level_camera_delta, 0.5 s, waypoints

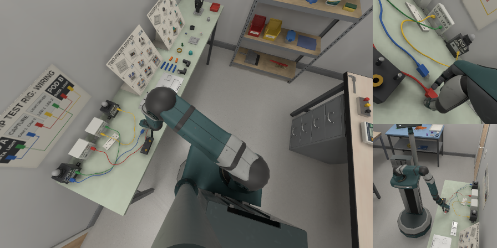R -267 879 320, 6 99 15, -93 0 37, 12, tips 15 28 124, 15 67 125, 6 43 75. Base. Camera 894, 0 93 36, 100 0 0

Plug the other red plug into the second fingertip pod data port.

R500501500500500500490t500506500i500494500m500500500 B500500500
